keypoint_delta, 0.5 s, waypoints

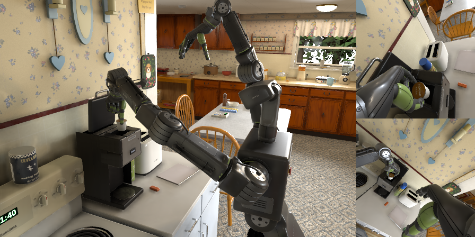R 67 82 1183, 0 100 0, -91 0 41, 96, tips 15 -12 123, 21 106 124, 4 106 125, -13 107 122, -28 104 102. L -242 347 1138, 0 100 -1, 32 -1 -95, 25, tips 15 -18 124, 15 -71 125, 6 -45 65, -10 -42 58, -22 -41 52. Camera 1654, 0 29 96, 100 -1 0

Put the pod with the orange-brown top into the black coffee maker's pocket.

R499500502501501499501501499 L490541506495499513504499485t502491499i501508499m500500500r500500500l501501500
